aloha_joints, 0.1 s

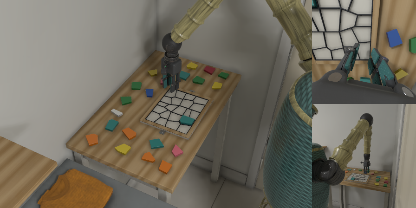R joints 136 10 8 105 -23 -35 -59, 738 -223 62, 0 0 -100, 98 -20 0, 35. Torso joints 636. Base. Camera 28 978 1173, 41 -63 -66, -84 -55 -1
[2.381, 0.174, 0.148, 1.829, -0.404, -0.605, -1.038, 0.32, 0.636, 0.000, 0.000, 0.000]

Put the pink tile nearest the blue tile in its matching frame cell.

[2.312, 0.277, 0.203, 1.712, -0.551, -0.691, -1.338, 0.32, 0.636, 0.000, 0.000, 0.000]
